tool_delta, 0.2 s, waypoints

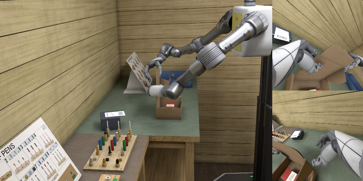R 93 508 2104, 2 77 -64, -99 8 7, 55, tips 13 15 134, 25 86 136, 7 86 135, -11 87 131. L 94 534 1899, 10 24 97, 99 -5 -10, 2, tips 16 -33 132, 24 -51 134, 7 -53 134, -11 -56 129. Base. Camera 720, -1 27 96, 100 5 0

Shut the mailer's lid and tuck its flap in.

R548534479502495508501t500500500i500500500 L496492502498498492498t491474490i497513494m498510495r500501499 B500500500
